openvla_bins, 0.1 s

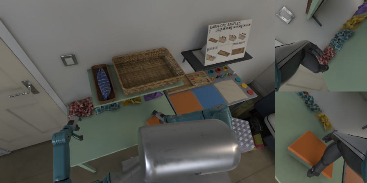R 164 241 1126, -7 55 83, -55 -72 42, 96, tips 15 -21 118, 21 115 119, 4 115 120. L -397 221 922, -8 40 91, 6 92 -39, 39, tips 15 -20 124, 21 -74 125, 4 -74 125. Base. Camera 1095, 6 -58 -81

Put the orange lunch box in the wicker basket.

128 129 130 128 128 128 255 128 128 128 128 128 128 127 128 128 128 128 128 128 128 128 105 128 128 128 128 128 128 128 128 128 128 128 128
